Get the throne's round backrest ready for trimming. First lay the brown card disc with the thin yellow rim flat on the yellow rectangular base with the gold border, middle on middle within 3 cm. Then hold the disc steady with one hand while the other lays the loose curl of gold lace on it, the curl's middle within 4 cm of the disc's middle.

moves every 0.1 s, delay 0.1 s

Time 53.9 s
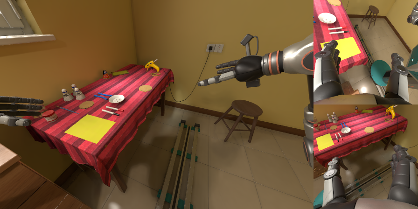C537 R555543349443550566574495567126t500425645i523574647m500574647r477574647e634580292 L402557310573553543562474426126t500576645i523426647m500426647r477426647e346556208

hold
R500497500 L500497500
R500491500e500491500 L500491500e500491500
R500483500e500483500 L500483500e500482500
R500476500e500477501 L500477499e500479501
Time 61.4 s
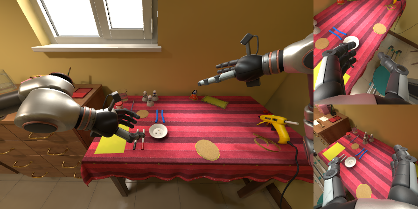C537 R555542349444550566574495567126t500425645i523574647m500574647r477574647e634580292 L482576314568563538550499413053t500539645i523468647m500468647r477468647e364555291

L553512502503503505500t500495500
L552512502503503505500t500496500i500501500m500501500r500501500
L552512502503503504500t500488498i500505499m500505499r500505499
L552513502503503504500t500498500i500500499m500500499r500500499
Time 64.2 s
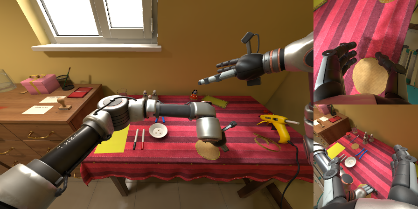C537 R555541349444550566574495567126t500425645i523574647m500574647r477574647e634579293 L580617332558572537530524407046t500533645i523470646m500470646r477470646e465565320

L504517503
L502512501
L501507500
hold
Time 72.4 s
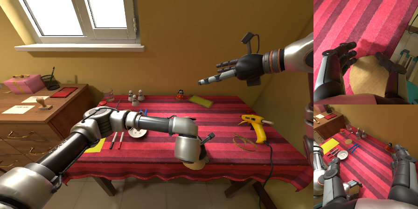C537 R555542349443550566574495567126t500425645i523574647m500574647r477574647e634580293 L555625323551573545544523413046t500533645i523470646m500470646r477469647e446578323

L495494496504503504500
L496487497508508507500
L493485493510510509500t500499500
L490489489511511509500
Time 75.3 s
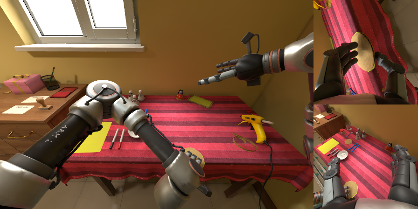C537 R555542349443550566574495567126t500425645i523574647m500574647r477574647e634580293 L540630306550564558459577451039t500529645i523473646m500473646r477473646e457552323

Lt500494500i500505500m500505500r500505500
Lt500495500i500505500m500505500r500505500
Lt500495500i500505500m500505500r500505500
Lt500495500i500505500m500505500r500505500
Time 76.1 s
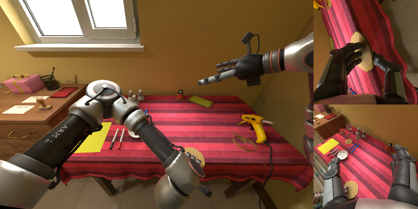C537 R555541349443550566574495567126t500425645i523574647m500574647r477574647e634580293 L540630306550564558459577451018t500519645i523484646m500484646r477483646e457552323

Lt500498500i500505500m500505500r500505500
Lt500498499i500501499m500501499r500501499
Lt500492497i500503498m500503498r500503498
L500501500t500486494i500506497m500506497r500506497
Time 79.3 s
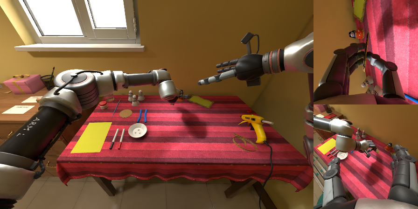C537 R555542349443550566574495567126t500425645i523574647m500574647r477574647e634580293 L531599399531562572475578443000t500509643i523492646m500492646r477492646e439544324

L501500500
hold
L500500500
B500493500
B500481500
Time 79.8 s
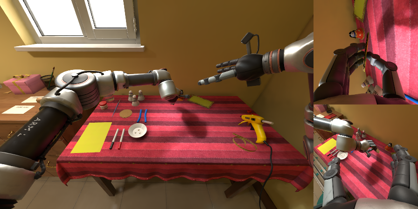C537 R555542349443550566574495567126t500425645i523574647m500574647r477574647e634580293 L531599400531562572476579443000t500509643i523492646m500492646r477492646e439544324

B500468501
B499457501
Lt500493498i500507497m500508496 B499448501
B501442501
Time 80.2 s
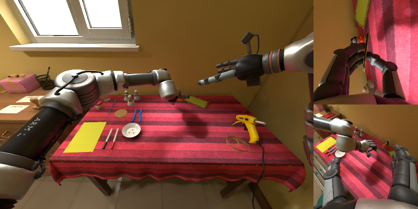C537 R555542349444550566574495567126t500425645i523574647m500574647r477574647e637580292 L531599400531562572476579443000t500509643i523492646m500492646r477492646e442544324

B500438501
B499438501
B500441501
B500447501
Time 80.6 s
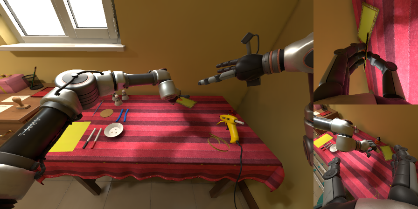C537 R555542349443550566574495567126t500425645i523574647m500574647r477574647e637580292 L531599400531562572476579443000t500509643i523492646m500492646r477492646e443544324

B500456501
B500466501
B499478500
B499491500
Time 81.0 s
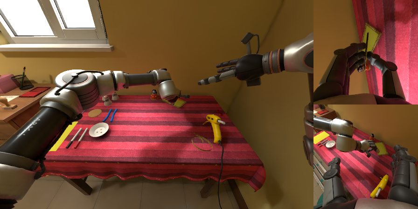C537 R555542349443550566574496567126t500425645i523574647m500574647r477574647e635580293 L531599400530562572476579443000t500509643i523492646m500492646r477492646e440544324

hold
hold
hold
hold
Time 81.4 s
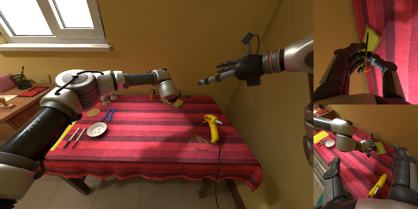C537 R555542349443550566574495567126t500425645i523574647m500574647r477574647e634580293 L531599400531562572476579443000t500509643i523492646m500492646r477492646e440544324

hold
hold
hold
hold
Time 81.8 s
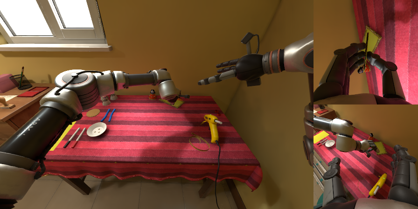C537 R555542349443550566574495567126t500425645i523574647m500574647r477574647e634580293 L531599400531562572476579443000t500509643i523492646m500492646r477492646e439544324

hold
R499508497497497496500t500503500i500498500m500498500r500498500 L500501505
R498517495494494491500t500507502i500497501m500497501r500497501 L500503511
R498521494493493488500t500501500i500498500m500498500r500498500 L501505515
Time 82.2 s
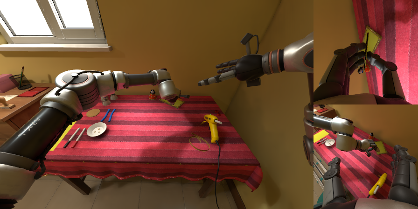C537 R555543349443552564573495569126t500425645i523573647m500573647r477573647e634579293 L531599401531562573476579443000t500509643i523492646m500492646r477492646e439544324

R498523493492493487500t500504502i500498501m500498501r500498501 L501506516
R497524492492492487500t500513504i500493502m500493502r500493502 L501505518
R497524492492492487500t500501500i500500499m500500499r500500499 L501505520
R497524493492492487500t500507502i500496501m500496501r500496501e497491505 L501506522
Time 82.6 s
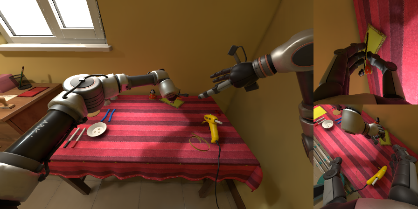C537 R554552346448567553565490576124t500429646i523571647m500571647r477571647e633577294 L531601407531562572476578443000t500509643i523492646m500492646r477492646e443548324

R496524493492492487500t500513502i500493502m500493502r500493502e500487503 L502507523
R497524492491492487500t500497499i500501500m500501500r500501500e502486502 L502508524
R497524493491492487500t500501500i500499500m500499500r500499500e501486503 L502507524
R497524493492492487500t500488496i500506498m500506498r500506498e499487504 L501507524
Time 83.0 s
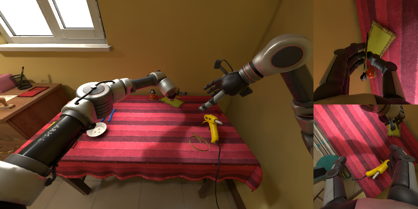C537 R553565342459584536551489585107t500440649i523564649m500564649r477564649e633573296 L532604418530562572476578443000t500509643i523492646m500492646r477492646e450555324

R497524493492492488500i500504498m500504498r500504498e497488505 L501509523
R498525494492492488500t500493497e495488506 L502512518
R499525495492492487500e494487507 L502516513
R499525496492492487500e493488508 L502516508
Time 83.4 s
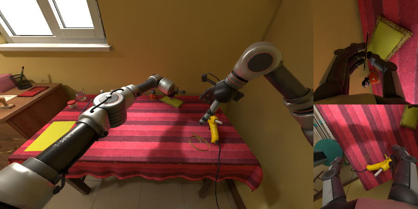C537 R552574339470593523539490591121t500431646i523569647m500569647r477569647e631567298 L532607427531562572476578442000t500509643i523492646m500492646r477492646e462563321

R500526497492492487500e491490509 L501517504
R501526498492492487500e491490509 L500516502
R502526499492493488500e490489509 L499515499
R502528500494495491500e497489504 L499513496501499500500
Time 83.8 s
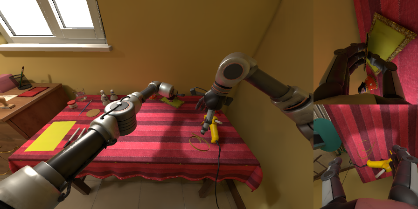C537 R553588337490599507525496597124t500429645i523570647m500570647r477570647e628562302 L532615430531562572476578443000t500509644i523492646m500492646r477492646e470569318

R504531500497496494500e502490499 L498511496
R506530500e506496495 L498509496
R505527500e507502494 L499508496
R504523499e505508495 L499507497t500490496
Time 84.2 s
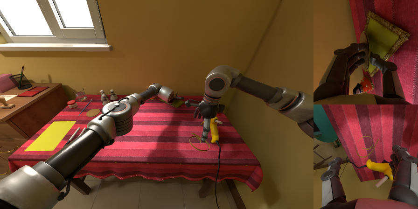C537 R554599336500600500519500598124t500429645i523570647m500570647r477570647e628559302 L532620428530561573477579444000t500511644i523493645m500492645r477492645e466570320

R503517500 L499505498
R501509500 L499503498499500500500
R500503500
hold
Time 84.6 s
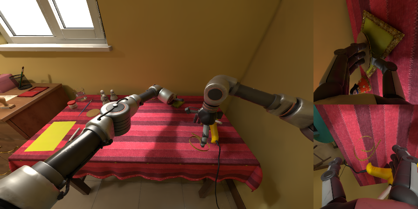C537 R556608336500600500519500598124t500429645i523570647m500570647r477570647e630562300 L531623427530561573477579443001t500511645i523493645m500492645r477492645e464571320

hold
Lt500494498i500503499m500504499r500503499
Lt500499500i500501500m500501500r500501500
Lt500501500i500499500m500499500r500499500
Lt500502500i500498500m500498500r500498500
Li500497500m500498500r500497500
Lt500502499i500497500m500497500r500497500
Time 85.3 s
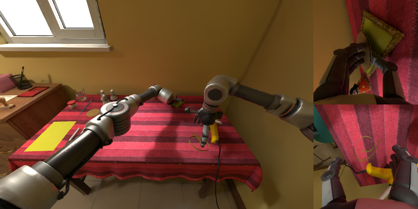C537 R556608336500600501519500598124t500429645i523570647m500570647r477570647e630562300 L531623427530562573476579443005t500514646i523491646m500491646r477490646e464571320

Lt500506499i500493500m500493500r500493500
Li500493501r500494501
Lm500494501r500495501
Lt500502500r500497501
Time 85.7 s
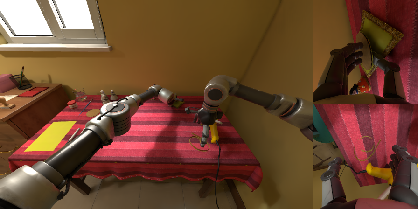C537 R556608336500600501519499598124t500429645i523570647m500570647r477570647e630562300 L531623427530562573476579443016t500518645i523485646m500485646r477484646e464571320

L499500496i500498500
L495500489
L491499483i500499500m500499500
L490497478
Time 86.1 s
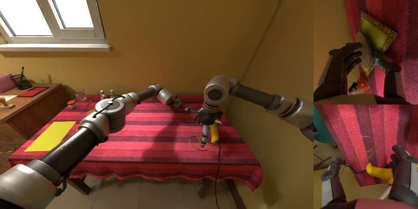C537 R556608336500600501519500598124t500429645i523570647m500570647r477570647e630562300 L530623424530561573477579443019t500519645i523482646m500483647r477483647e459569322

L492492481498498497500
L495485490496495492500
L497483501495492488500
L495486510495491487500
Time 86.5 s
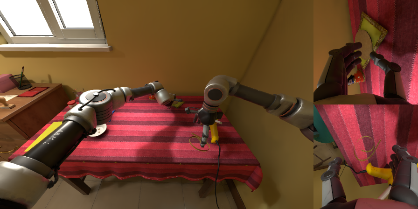C537 R556608336500600501519499598124t500429645i523570647m500570647r477570647e630562300 L527619418531561573483579441020t500519645i523482646m500482647r477482647e447562325

L493491515495491487500
L491496518496491487500
L490500519496490487500
L490501519496490488500
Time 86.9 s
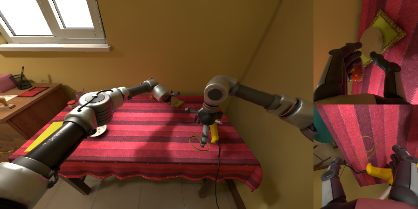C537 R556608336500600501519499598124t500429645i523570647m500570647r477570647e630562300 L524615424533560573511575434020t500519645i523482646m500482647r477482647e447563325

L491501519496491488500
L490500519496491487500
L490500517497492488500
L492500515498493490500
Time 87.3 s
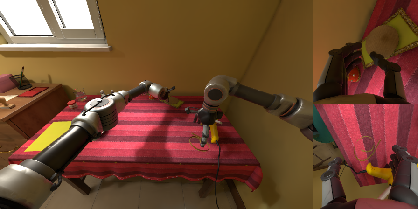C537 R556608336500600501519499598124t500429645i523570647m500570647r477570647e630562300 L519615433534559574534566432020t500519645i523482646m500482647r477482647e450569324

L494501511498494493500
hold
hold
hold
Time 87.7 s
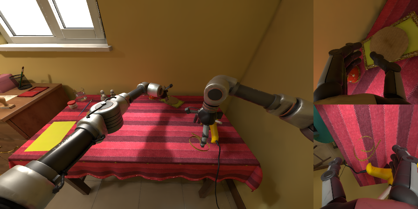C537 R556608336500600501519500598124t500429645i523570647m500570647r477570647e630562300 L518615436534558574543561433020t500519645i523482646m500482647r477482647e455571323

R501509500t500499500i500501500m500501500r500501500 L500505501501499499500t500503500i500497500m500497500r500497500
R503519501 L501509501502498499500t500507500i500493500m500493500r500492500
R504526501499499500500t500499500 L502511501502498500500t500507500r500493500
R504529501 L502510501
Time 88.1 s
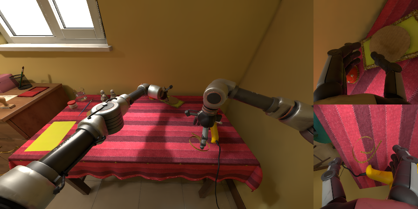C537 R556614337500600500518500598126t500428645i523571647m500571647r477571647e630564300 L518617436533556576545562435027t500523645i523478646m500478647r477478647e455572322

R503526501 L501509501501499500500
R503522500 L500508501
R502517500 L500507500
R501512500 L500505500
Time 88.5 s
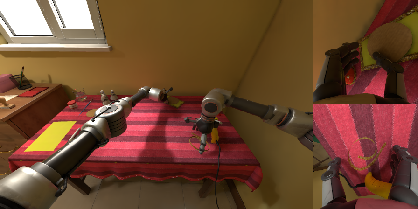C537 R558625337500600499518501598126t500427645i523571647m500571647r477571647e631569298 L518621437532555577546562437033t500526645i523475646m500475647r477475647e458574321

R501506501
L500503500t500502501
Lt500503501
R500500500500499500500 Lt500504501
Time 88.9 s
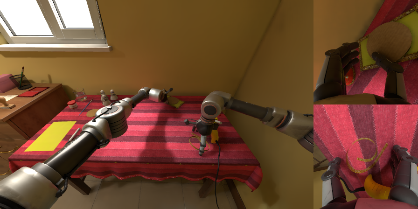C537 R558627337500600500518500598126t500427645i523571647m500571647r477571647e631570298 L518622437532555577546562437031t500524644i523475646m500475647r477475647e459575321

Lt500505502
hold
Lt500506502
Lt500507502
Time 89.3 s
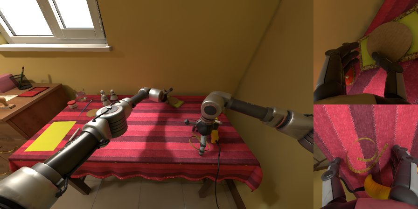C537 R558627337500600500517500599126t500427645i523571647m500571647r477571647e631570298 L518622437532555577546562437031t500524644i523475646m500475647r477475647e459575321

hold
Lt500507501
Lt500508501
Rt500503500i500497500m500497500r500497500
R500501501t500508500i500492500m500492500r500492500 Lt500508502
R500502501t500512500i500488500m500488500r500488500 Lt500508502
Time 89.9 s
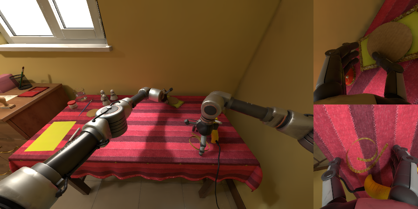C537 R558627337500600500517500599125t500428645i523570647m500570647r477570647e631570298 L518621437532555577546562437032t500525644i523475646m500475647r477475647e459575321

Rt500510500i500489500m500489500r500489500 Lt500509502
R500501500t500508500i500489500m500489500r500489500
R500501500t500506500i500489500m500489500r500489500
Rt500505500i500489500m500489500r500489500 Lt500509502
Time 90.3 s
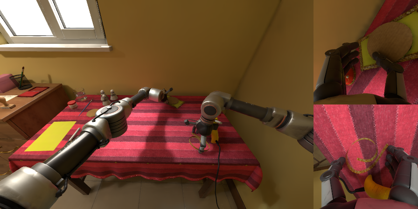C537 R558627337500600500517500599100t500440646i523557647m500557647r477557647e631570298 L518621437532555577546562437033t500525645i523475646m500475647r477475647e459575321

R500501501t500506499i500489500m500489500r500489500
Rt500507499i500488500m500488500r500488500 Lt500510502
Rt500509499i500488500m500488500r500488500
Rt500509500i500488500m500488500r500488500
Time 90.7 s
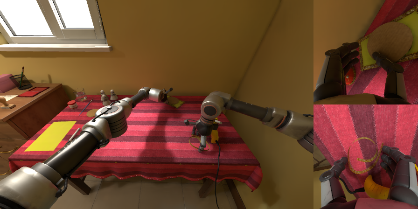C537 R558628337500600500517500599081t500446645i523544647m500544647r477544647e631571298 L518621437532555577546562437033t500526645i523475646m500475647r477475647e459575321

Rt500510500i500488500m500488500r500488500
R500502500t500510500i500488500m500488500r500488500
Rt500510500i500488500m500488500r500488500 Lt500510501
Rt500511500i500488500m500488500r500488500
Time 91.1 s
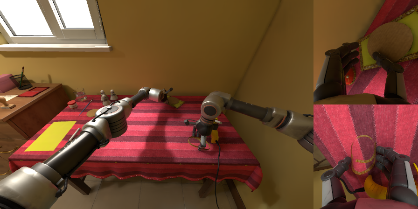C537 R558628337500600500517500599057t500456645i523531647m500531647r477531647e631571298 L518621437532555577546562437033t500526645i523475646m500475647r477475647e459575321

Rt500512500i500488500m500488500r500488500
Rt500512500i500494500m500494500r500494500
Rt500512500i500494500m500494500r500494500
Rt500513500
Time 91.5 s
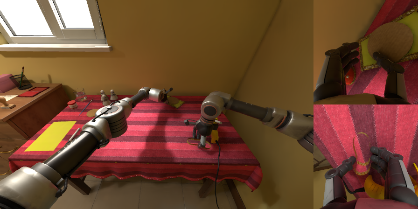C537 R558628337500600500517500599033t500468645i523518647m500518647r477518647e631571298 L518621437532555577546562437034t500527644i523475646m500475647r477475647e459575321

Rt500512500
Rt500506498i500495499m500495499r500495499
Rt500511496i500491498m500491498r500491498
Rt500514494i500489497m500489497r500489497 Lt500509502
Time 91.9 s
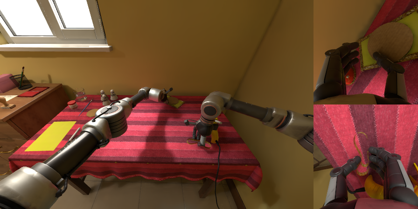C537 R558628337500600500517500599019t500479645i523515647m500515647r477515647e631571298 L518621437532555577546562437034t500527644i523475646m500475647r477475647e459575321

R500502501t500510496
Rt500505499
Rt500500501i500499500m500498500r500499500
Rt500498501i500501501m500499500r500501501
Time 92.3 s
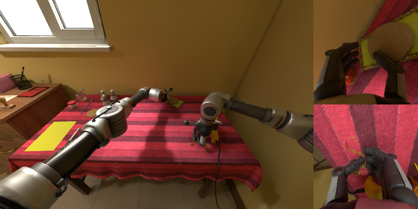C537 R558628337500600500517500599001t500488641i523505644m500507645r477505644e631571298 L518621437532555577546562437034t500527645i523475646m500475647r477475647e459575321

Rt500497502i500502502m500499501r500502502
R500501502t500496502 Lt500508502
Rm500500501
hold
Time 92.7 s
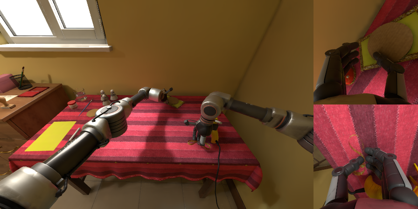C537 R558628337500600500517500599003t500486643i523506645m500506646r477506646e631571298 L518621437532555577546562437035t500527645i523475646m500475647r477475647e459575321

Rt500498501 Lt500507502
hold
hold
Rt500498501
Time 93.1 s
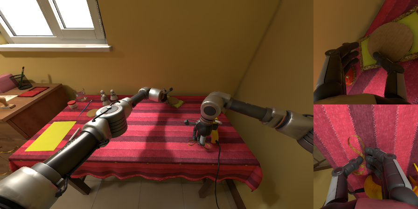C537 R558628338500600500517500599004t500485644i523506646m500506646r477506646e631571298 L518621437532555577546562437034t500527645i523475646m500475647r477475647e459575321

Rt500501500i500499500m500499500r500499500 Lt500507502
Rt500505498i500497499m500497499r500497499
Rt500508497i500495498m500496498r500495498
Rm500496498
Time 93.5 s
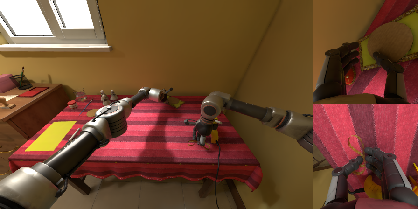C537 R558628338500600500517500599003t500485644i523506646m500506646r477506646e631571298 L518621437532555577546562437034t500527645i523475646m500475647r477475647e459575321

Ri500497499m500496499r500497499
Rt500506498 Lt500506501
hold
Rt500507498m500495499
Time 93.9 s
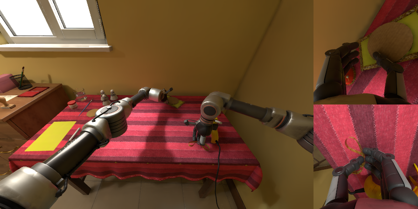C537 R558628338500600500517500599001t500487643i523501644m500505646r477501644e631571298 L518621437532555577546562437034t500527645i523475646m500475647r477475647e459575321

hold
Ri500499500r500499500
Rt500507497
Rm500494498
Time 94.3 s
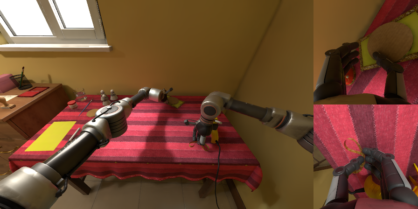C537 R558628337500600500517500599001t500487644i523501644m500505646r477501644e631571298 L518621437532555577546562437034t500526645i523475646m500475647r477475647e459575321

Ri500499500r500499500 Lt500506501
Rt500508497
hold
hold
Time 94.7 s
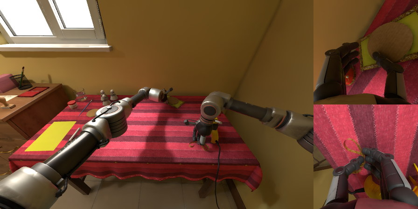C537 R558628337500600500517500599000t500487644i523500644m500505646r477500644e631571298 L518621437532555577546562437033t500526645i523475646m500475647r477475647e459575321

Lt500507501
hold
R500499501
R500491502 Lt500507501
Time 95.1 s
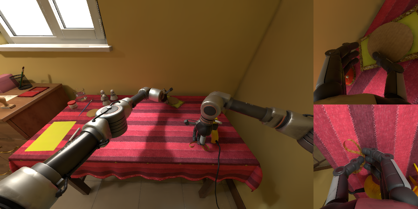C537 R558628337500600500517500599000t500487644i523500644m500505646r477500644e631571298 L518621437532555577546562437033t500526645i523475646m500475647r477475647e459575321

R500481505m500493498r500499500
R498471510i500499500
R497466517501502501500
R496468528503505505500t500508497
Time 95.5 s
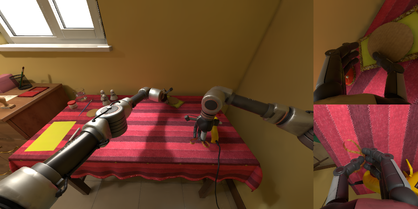C537 R558620339500600500517500599000t500488644i523500644m500506647r477499644e630567300 L518621437532555577546562437033t500526644i523475646m500475647r477475647e459575321

R495473537506507508500m500492497
R494480543507507508500
R494487546507507508500i500499500r500499500
R494493548507508509500
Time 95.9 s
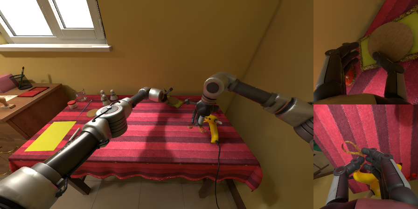C537 R555607354491599507526495596000t500488644i523499644m500506647r477499644e627564303 L518621437532555577546562437033t500526644i523475646m500475647r477475647e459575321

R495497548508508509500
R495499549508508509500
R495501549508508509500
R495502549508509509500m500491497 Lt500507502
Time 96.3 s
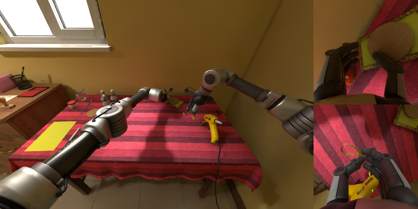C537 R552605376479596518538491592000t500488644i523498644m500506647r477498644e622565307 L518621437532555577546562437033t500526644i523475646m500475647r477475647e459575321

R495502549508508509500
R495503549508508508500t500508497
R495503549508509508500
R495502549508509509500r500499500
